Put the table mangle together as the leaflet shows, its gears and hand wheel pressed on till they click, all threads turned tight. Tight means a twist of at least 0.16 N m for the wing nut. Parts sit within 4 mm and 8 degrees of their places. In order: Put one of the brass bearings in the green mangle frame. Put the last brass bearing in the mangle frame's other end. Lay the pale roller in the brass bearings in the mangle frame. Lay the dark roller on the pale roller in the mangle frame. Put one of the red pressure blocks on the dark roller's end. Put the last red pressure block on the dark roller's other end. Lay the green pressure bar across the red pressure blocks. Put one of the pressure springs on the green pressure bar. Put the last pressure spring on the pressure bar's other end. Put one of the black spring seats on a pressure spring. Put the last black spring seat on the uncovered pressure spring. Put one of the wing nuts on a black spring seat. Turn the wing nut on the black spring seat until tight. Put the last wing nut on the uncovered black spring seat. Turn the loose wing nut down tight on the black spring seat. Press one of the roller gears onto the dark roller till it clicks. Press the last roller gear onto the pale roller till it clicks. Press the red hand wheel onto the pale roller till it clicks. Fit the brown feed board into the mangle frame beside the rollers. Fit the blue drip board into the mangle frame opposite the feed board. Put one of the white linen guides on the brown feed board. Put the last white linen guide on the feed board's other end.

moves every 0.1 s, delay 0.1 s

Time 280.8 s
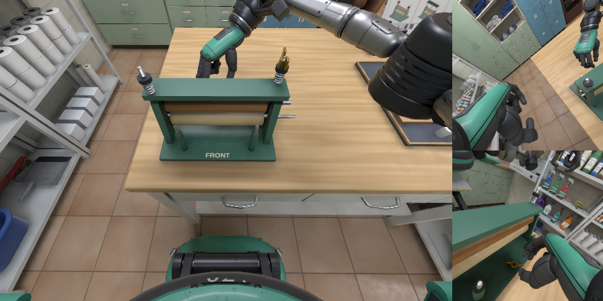C559 R496575343498597474407488465025t515527624i524567625m507567625r490540566l479539560e564530298 L423525312500600500499500400018t517476607i517430607m506457574r490460566l479461560e372523238 E500546

R499501495506486499500
R499501495507486500500
R499501495507486500500
R499501496506487500500
R499501496505490499500
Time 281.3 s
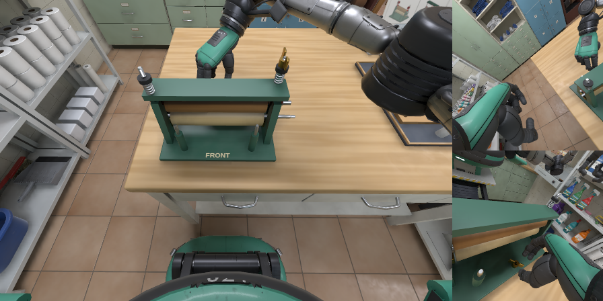C559 R496576341503599486419494442026t515526625i524567625m507567625r490540566l479539560e561529299 L423525313500600500499500400018t517476607i517430607m506457574r490460566l479461560e372523238 E500546

R499500497504493499500
R500500498502496500500
hold
hold
hold
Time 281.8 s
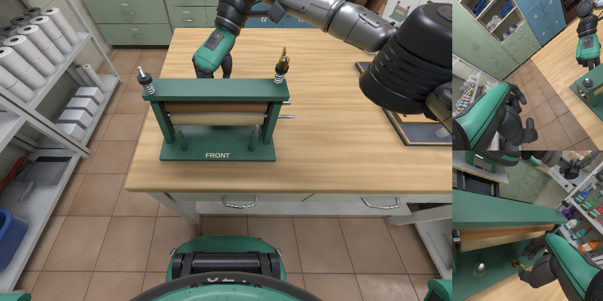C559 R496577340505600492426498432026t515526625i524567625m507567625r490540566l479539560e560529299 L423525313500600500499500400018t517476607i517430607m506457574r490460566l479461560e372523238 E500546

R499509497500501500500
R499518494500502500500
R500521494499502500500e507507499
R500517496
R500514498500501500500
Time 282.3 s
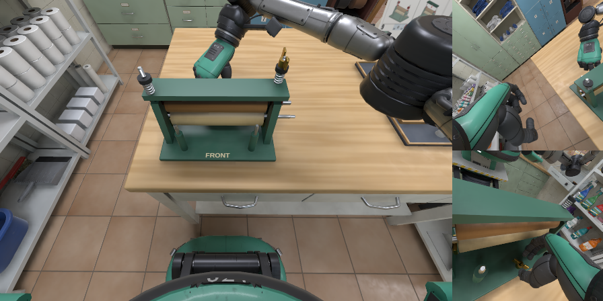C559 R495583338505600491425498434026t515526625i524567625m507567625r490540566l479539560e562531298 L423525313500600500499500400018t517476607i517430607m506457574r490460566l479461560e372523238 E500546

R500511499
R500506500
hold
hold
hold
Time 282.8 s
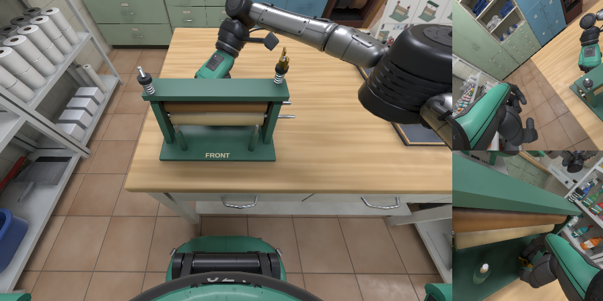C559 R495587338504600491424498435026t515526625i524567625m507567625r490540566l479539560e562533298 L423525312500600500499500400018t517476607i517430607m506457574r490460566l479461560e372523238 E500546

hold
hold
hold
hold
hold
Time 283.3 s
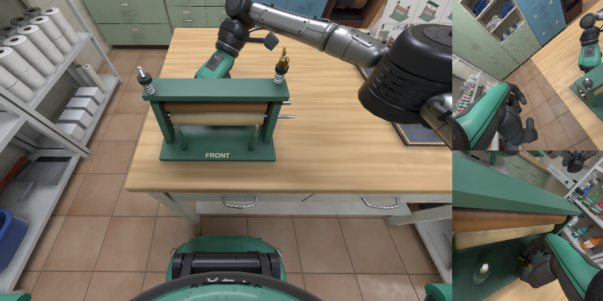C559 R495587338504600491424498435026t515526625i524567625m507567625r490540566l479539560e562533298 L423525313500600500499500400018t517476607i517430607m506457574r490460566l479461560e372523238 E500546

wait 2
Rt500506499i500496500m500496500
hold
Rt500506500i500496500m500496500
Ri500496500m500496500
Rt500503500i500496500m500496500
Rt500504500i500496500m500496500
Rt499500500i500501500m500495500
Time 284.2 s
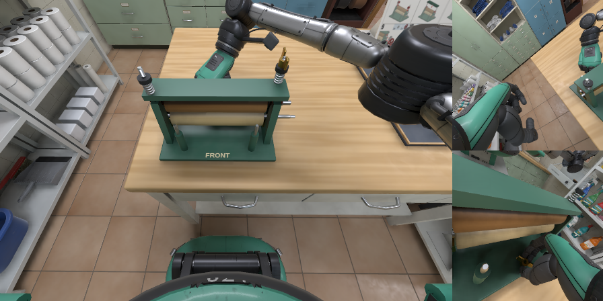C559 R495587338504600491424498435014t515533625i524562625m507561625r490540566l479539560e562533298 L423525313500600500499500400018t517476607i517430607m506457574r490460566l479461560e372523238 E500546

Ri500501500m500495500
Rt501506498i499496499m500498499r500500499
Rt502513496i499493498m499498498r500500497l500500497
R500495500t501510497i499495499m499500499l501500497
R500484500t501509497m500499499r500500497
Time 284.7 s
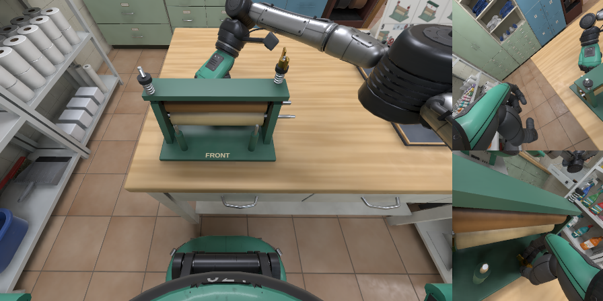C559 R495587338504600491424498435010t515534624i524561625m506558625r490540565l479539559e562533298 L423525313500600500499500400018t517476607i517430607m506457574r490460566l479461560e372523238 E500546

R500471502t502510497i499493498m500498499r500500497l501501497
R500460504i499492497
R500453506t502510497i499491497m500497499r500500497e492477501
R500450506m500497499r500500497l500500498e490475500
R500451506t502511497i498491497l500500498e487476499
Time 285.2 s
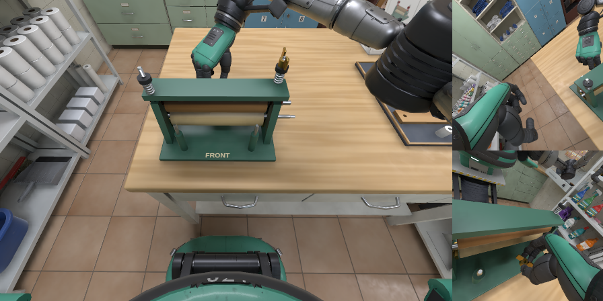C559 R495572340504600491424497435008t514536624i524561626m506557624r490540561l479540555e561526299 L423525312500600500499500400018t517476607i517430607m506457574r490460566l479461560e372523238 E500546

R500454506t503511497r500501497l500500498e485478498
R501460505t503512496i498490497l500501498
R500470504t503513496m500497499
R500480502t503514495i498489496r499501499
Ri498488496m500496498l500501499
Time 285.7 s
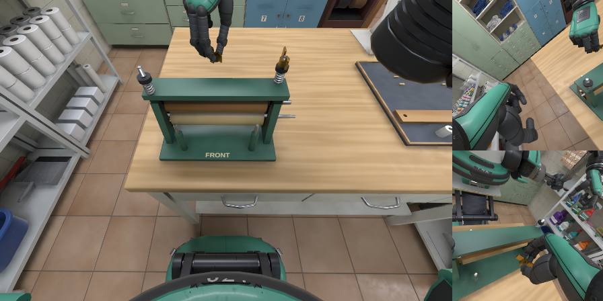C559 R495549343504600491424497435008t514536624i524561626m506557624r490541557l479541552e553516298 L423524312500600500499500400018t517476607i517430607m506457574r490460566l479461560e372523238 E500546

R500497500t503515495r500502499
hold
Ri497488496
R500494500t504515495
R500482499
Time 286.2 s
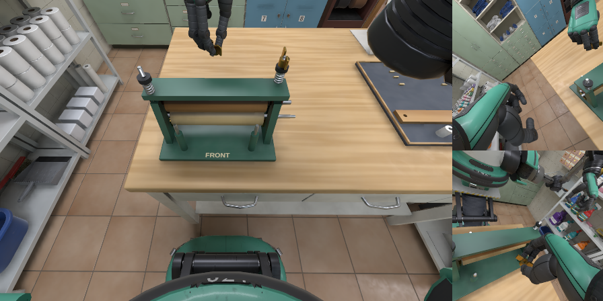C559 R495547343504600491424498435007t514536624i525561626m506556624r490543556l478542551e552515298 L423524312500600500499500400018t517476607i517430607m506457574r490460566l479461560e372523238 E500546

R497472497500503500500
R491470492499508500500
R486475487499513500500
R483484484499516500500e525493498
R482492483499518500500e527493498
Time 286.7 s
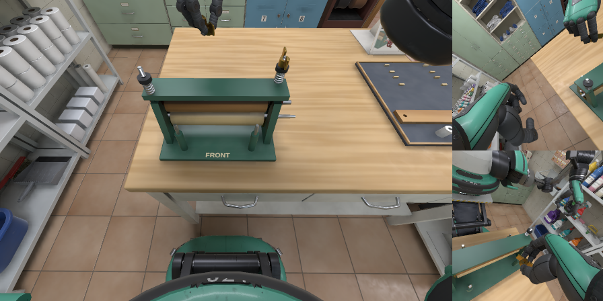C559 R492535340504599490418497443007t515536624i524561626m506556624r490543556l478542551e553510297 L423524312500600500499500400018t517476607i517430607m506457574r490460566l479461560e372523238 E500546

R481496482498519501500
R480497481498519501500
R480497482498518501500
R480497482499518502500
R480498481499519502500
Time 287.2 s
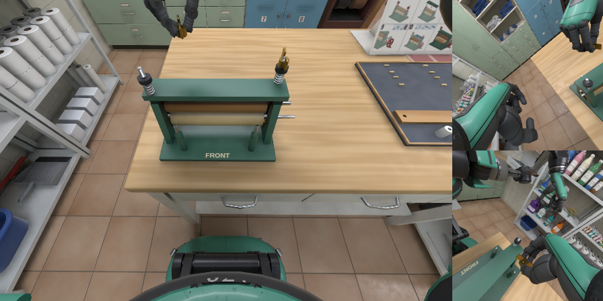C559 R481533331500599487404496473007t515536624i524561626m506556624r490543556l478542551e565508296 L423525313500600500499500400018t517476607i517430607m506457574r490460566l479461560e372523238 E500546

R481498481499519502500e514490495
R481497482498518501500i498487495m500497499e512487493
R481497483499517501500e507485493
R483498484499516501500
R486497487499514501500
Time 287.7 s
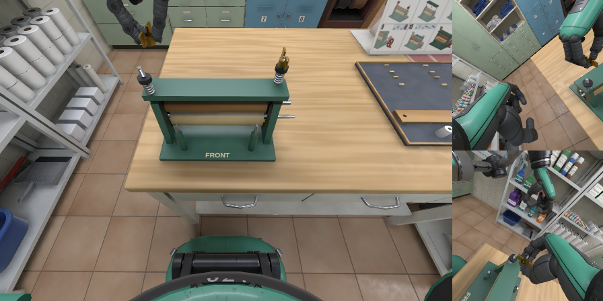C559 R470531322493599486400494506007t515536624i524561625m506556624r490543556l478542551e571502293 L423525312500600500499500400018t517476607i517430607m506457574r490460566l479461560e372523238 E500546

R490499490499510501500
R493499493500506501500
hold
hold
hold
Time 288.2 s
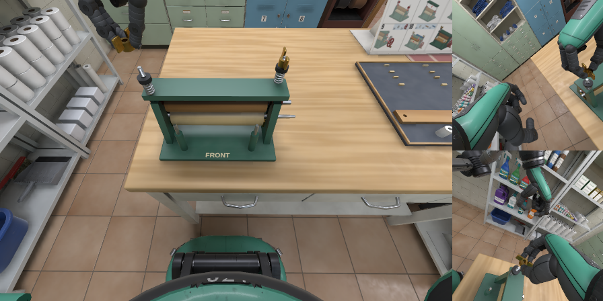C559 R465530317490599487403493522007t515536624i525560625m507556624r490543556l478542551e571498291 L423524312500600500499500400018t517476607i517430607m506457574r490460566l479461560e372523238 E500546

R500508501500500498500
R499515502500500497500
R499517503500500497500
R500513503500500497500
R500507501t505515494i497486495m500498499
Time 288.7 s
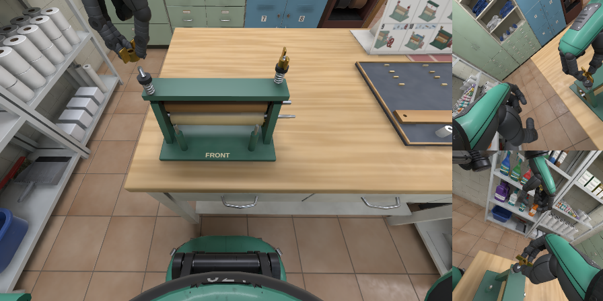C559 R465536318493599487402496521007t515536624i525560625m507556624r490543556l478542551e570499292 L423524312500600500499500400018t517476607i517430607m506457574r490460566l479461560e372523238 E500546

hold
hold
hold
R501502500500501499500
R501504500
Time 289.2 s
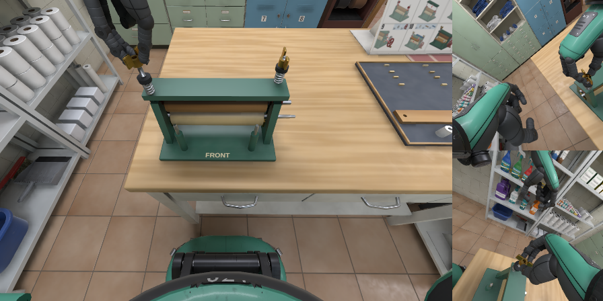C559 R465538318495599487402498521007t515536624i525561626m507556624r490543556l478542551e570500292 L423524312500600500499500400018t517476607i517430607m506457574r490460566l479461560e372523238 E500546

R500506499501500499500e499497499
R500506499
R500504499
hold
hold
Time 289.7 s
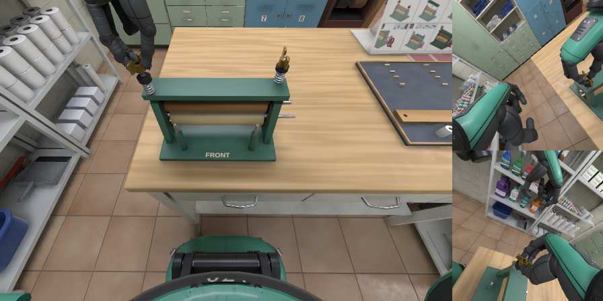C559 R465540318496599487402499522007t516536623i525561626m507556624r490543556l478542551e570499292 L423524312500600500499500400018t517476607i517430607m506457574r490460566l479461560e372523238 E500546

hold
R500503500
R500506500500503500500
R501505499499515500500
R502502498499528500500t504515495m500499500
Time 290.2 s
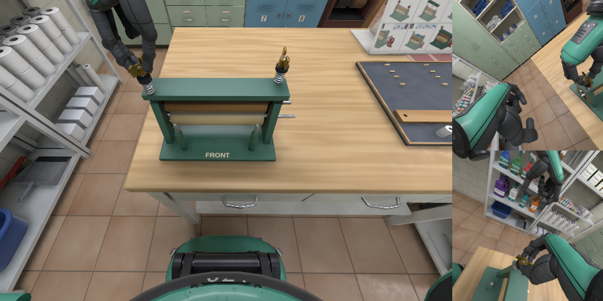C559 R465541318495599487403499526007t515536624i525560625m507556624r490543556l478542551e570499292 L423524312500600500499500400018t517476607i517430607m506457574r490460566l479461560e372523238 E500546

R502502497500534500500e503461478
R501502497500536499500
R500502497500537499500
R500502497500534500500
R500502498500522500500t507515495
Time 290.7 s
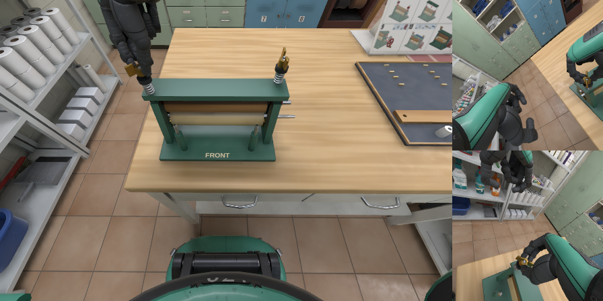C559 R465541318489599492436499577007t514536624i525560625m507557624r490543556l478542551e569481281 L423525313500600500499500400018t517476607i517430607m506457574r490460566l479461560e372523238 E500546

hold
R500502499500502499500
hold
hold
Rt505512497i497490497
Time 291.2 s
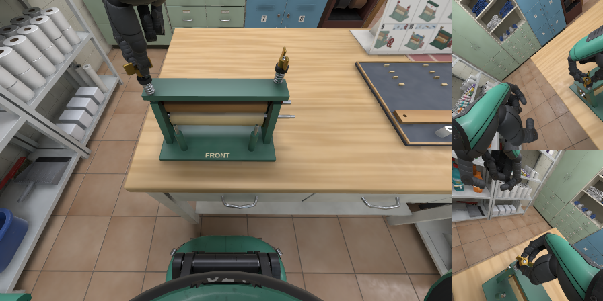C559 R466541318488599494447499585007t515536624i525560625m507557624r490543556l478542551e565476277 L423525312500600500499500400018t517476607i517430607m506457574r490460566l479461560e372523238 E500546

Rt502504499i499497499m500499500
Rt500499500i500501500m500501500
Rt500499500m500502500
Rt500498500i500501500m500502500
Rt500498500i500502500m500503500
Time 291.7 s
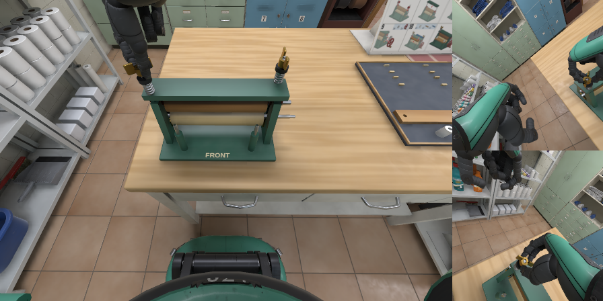C559 R466542317488599494447499585011t514534624i525562626m507558624r490543556l478542551e565476277 L423525312500600500499500400018t517476607i517430607m506457574r490460566l479461560e372523238 E500546

Rt501494500i500505500m500507501r500499501l500499501
Rt501488500i499511499m500515500r500497503
Rt501484500i499514499m500517500r500498506l501498505
Rt500488500i499510500m500512500r500499504
Rr500500503l501498504
